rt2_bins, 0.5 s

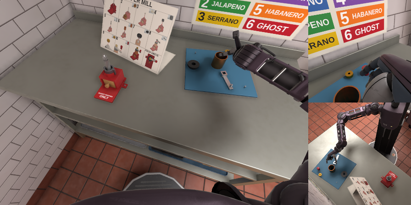R 632 -350 110, 69 27 -67, 36 -93 0, 48, tips 13 -2 105, 13 80 105, 5 37 62, -8 34 55, -18 33 50. Base. Head -2 57. Camera 121 -6 514, 54 -2 -84, -4 -100 0

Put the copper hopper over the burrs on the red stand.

0 131 124 124 128 128 127 112 127 130 128 128 125 128 128 128 128 128 128 128 128 128 128 128 128 128 128 128
